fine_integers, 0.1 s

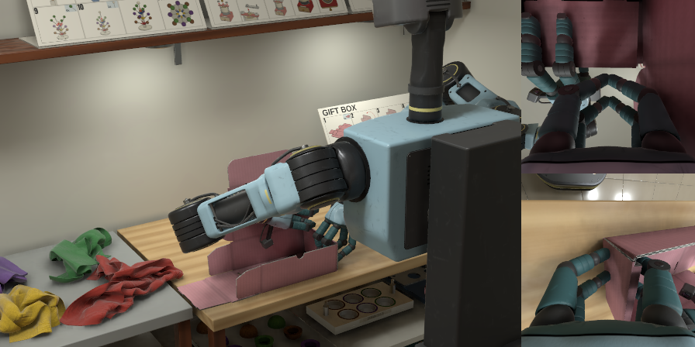R 414 -44 29, 1 37 -93, 3 93 37, 4, tips 19 -4 127, 19 17 130, -19 17 130, -19 -3 126. L 482 -34 112, -2 -95 -31, 100 -2 0, 0, tips 18 5 129, 19 -4 130, -19 -3 129, -19 6 129. Base. Camera -971 953 827, 82 -48 -32, -51 -86 -3
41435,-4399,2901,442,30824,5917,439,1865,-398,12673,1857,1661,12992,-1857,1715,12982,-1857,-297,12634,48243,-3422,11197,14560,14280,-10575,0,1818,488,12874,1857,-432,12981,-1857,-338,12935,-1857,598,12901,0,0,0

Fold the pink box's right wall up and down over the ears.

41370,-4376,2550,404,30828,5918,0,1857,-159,12605,1857,120,12377,-1857,150,12353,-1857,599,12284,48154,-3470,11258,14575,14280,-10563,0,1819,-1310,11620,1857,2620,10478,-1857,2562,10486,-1857,-2303,10601,-4,-7,-3
